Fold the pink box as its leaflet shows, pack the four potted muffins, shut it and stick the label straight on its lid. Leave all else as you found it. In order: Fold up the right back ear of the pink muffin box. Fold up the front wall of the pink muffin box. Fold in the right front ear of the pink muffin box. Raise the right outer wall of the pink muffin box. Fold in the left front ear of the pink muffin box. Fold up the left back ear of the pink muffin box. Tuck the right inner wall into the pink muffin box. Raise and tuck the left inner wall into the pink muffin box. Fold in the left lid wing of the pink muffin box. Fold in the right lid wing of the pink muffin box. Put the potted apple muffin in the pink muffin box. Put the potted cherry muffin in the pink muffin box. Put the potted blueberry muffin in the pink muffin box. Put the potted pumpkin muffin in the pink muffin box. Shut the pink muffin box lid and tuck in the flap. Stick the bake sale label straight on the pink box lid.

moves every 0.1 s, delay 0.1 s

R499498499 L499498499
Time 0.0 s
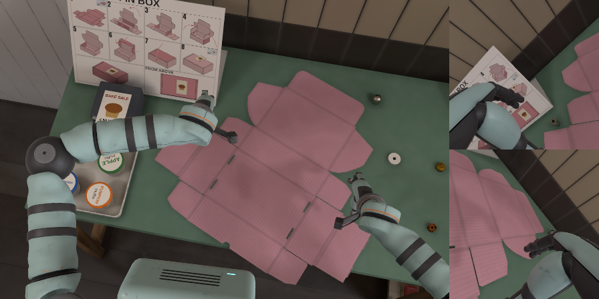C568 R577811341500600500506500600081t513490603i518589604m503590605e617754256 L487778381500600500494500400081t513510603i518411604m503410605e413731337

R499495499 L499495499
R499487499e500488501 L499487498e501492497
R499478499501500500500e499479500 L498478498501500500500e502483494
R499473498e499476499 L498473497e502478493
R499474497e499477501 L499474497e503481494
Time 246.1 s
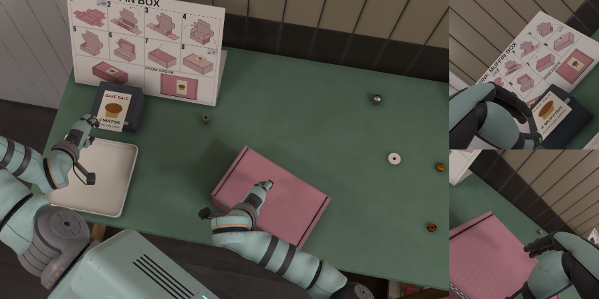C568 R516803337510598514557483580081t513490603i518589604m503589605e561769273 L413802383511590541478543412024t513479604i517443605m504443606e364710343

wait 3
L501498498
hold
hold
R512496495500493500500t500504501i500499500m500499500 L502502499502499500500
R525494492501485500500t500511501i500494501m500494500 L503505499506498499500
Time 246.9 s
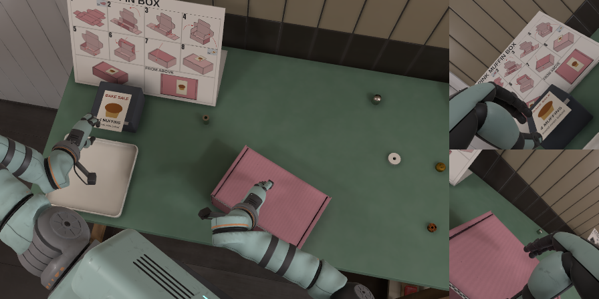C568 R517803337510598515554483582081t513490603i518588605m503589605e565767272 L413803383511590542478544413024t513479604i517443605m504443606e365711344

R530493492501483500500t500515501i500488501m500489500 L504508499510498498500
R529492492501483500500t500513500i500486500m500489499 L506511498512499497500e506532512
R528492492501482500500t500511500i500488500m500489500e534465475 L506514498513499497500e499540503
R527493492501482500500t500505500i500489500m500488500 L504514498514498497500e494545494
R526493492500483500500t500507500i500495500m500489500 L503513498514497497500e492545488
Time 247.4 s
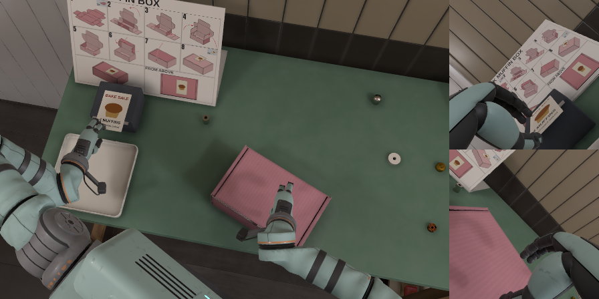C568 R532800334505598519526481594055t513507605i518572605m504576605e582752261 L416808384513580559482561422024t513479604i517443605m504443606e366724348

R526493491500483500500i500495500m500495500 L504512499513498497500e494544485
R525495491501483500500t500501500i500499500m500500499 L504511502513499497500e495539484
R524496491501483501500t501510499i500492499m500497499 L503509505514499497500e498537484
R522496490501482501500t500501500i500498500m500498500 L502507508513499498500e499532484
R519497489501482501500t501511499i500493499m500496500 L502505510511500498500e501526487
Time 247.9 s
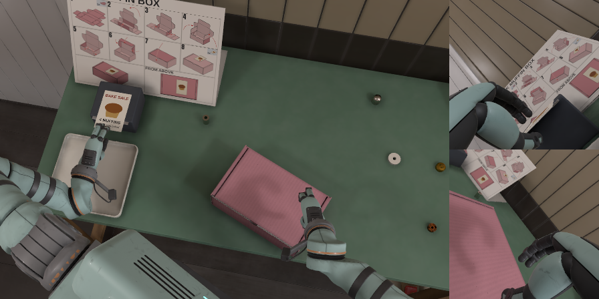C568 R546797329498598521491479597037t513516604i518563605m504567604e593734242 L418815387515559579489581442024t513479604i517443605m504443606e363750338

R518498489501483501500t500497500i500502500m500499500 L502502510e502515493
R517498489501483501500m500500501 L502500511e501506498
R516498489501482501500 L502498509e501503500
R516499489501482501500 L502498506e501502500
R516498489501483501500
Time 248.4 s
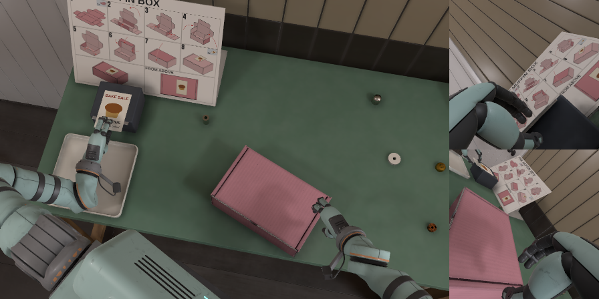C568 R556797323490597522459476588040t513514604i518565605m504566606e594717239 L419816393516555582490584446024t513479604i517443605m504443606e364755336

R516498489501483501500 L499499500501500500500
R516498488501483501500 L499499499
R515499489500484500500 L500498499
R509499492500490500500
hold
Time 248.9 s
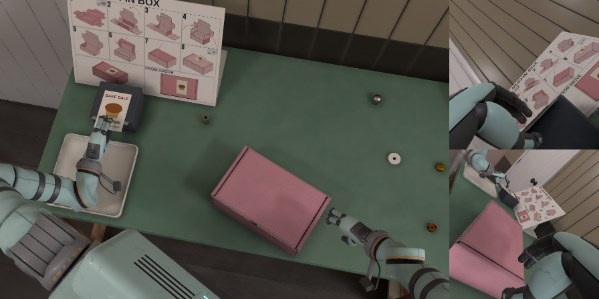C568 R564797318483597520437474573040t513513604i518565605m504566606e591705247 L419816393516554582490584447024t513479604i517443605m504443606e364755336

hold
hold
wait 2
R499499500 L499499500
hold
hold
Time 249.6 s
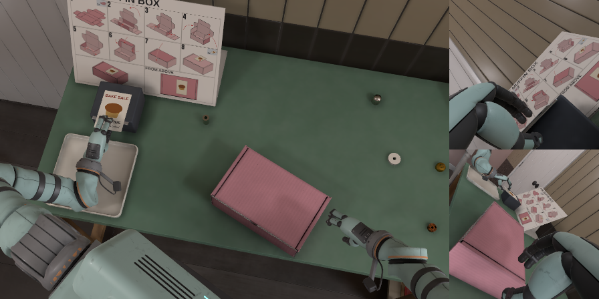C568 R564797318483597520437474573040t513513604i518565605m504566606e591705247 L419816393516554582490584447024t513479604i517443605m504443606e364755336

hold
Lt500495500i500505500m500506500
hold
Li500506500m500506500
Lt500496500i500506500m500506500
Lt500497500i500506500m500506500
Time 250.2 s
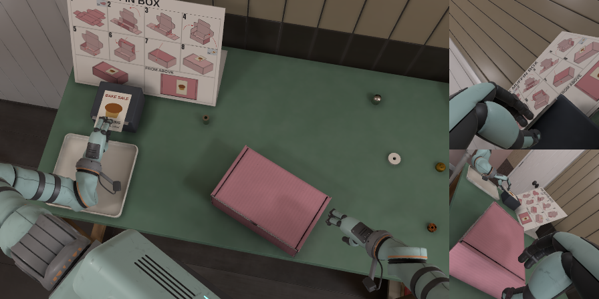C568 R564797318483597520437474573040t513513604i518565605m504566606e591705247 L419816393516554582490584447012t513474604i517449606m504449606e364755336

R499498499500499500500 Lt500497501i500506500m500506500
Lt500496500i500501499m500501499
R500499499500500500500 Lt500496500i500500499
Lt500494499
Lt500495500m500500499
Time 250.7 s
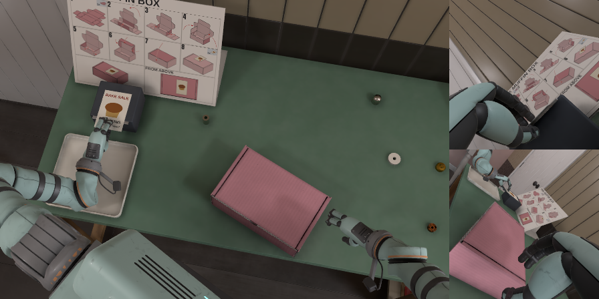C568 R564797318483597519436474573040t513513604i518565605m504566606e591705248 L419816393516554583490584447006t513469604i518451605m504450606e364755336

Lt500496500
Lt500496500
Lt500498499i500503499m500502499
Lt501494497i500506498m500504499
Lt501491496i500508497m500505498
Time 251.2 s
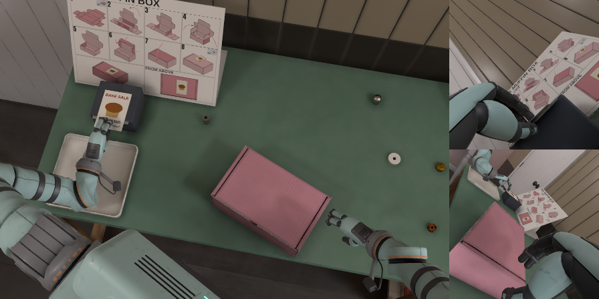C568 R564797318483597520436474573040t513513604i518565605m504566606e591705248 L419816393516554583490584447002t513465604i518451605m504450605e364755336

hold
Lt501493498i499507498m500505498
Lt501494498
hold
hold
L500490499502500499500
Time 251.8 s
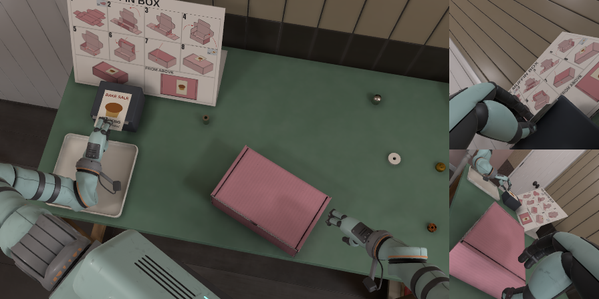C568 R564797318483597520436474573040t513513604i518565605m504566606e591705248 L419816393516554583490584447000t513463603i517452605m503450605e364755336

L500481500505500499500e494497494
L500480501506500499500t501494498e494499492
L500483502506500499500e496501494
L501485503506500499500e498502496
L501486504506500499500e499502497
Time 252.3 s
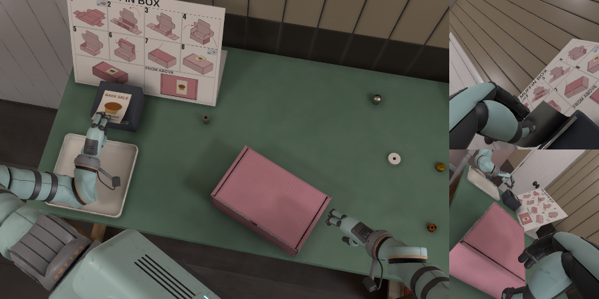C568 R564797318483597520436474573040t513513604i518565605m504566606e591705248 L419807395517545588491589456000t513463603i517454605m503453604e361754333

L501486505i500506498e499499498
L501487506e498496500
L501487506e498495501
L502485506502500499500e498496500
L503477504507500498500e497501495
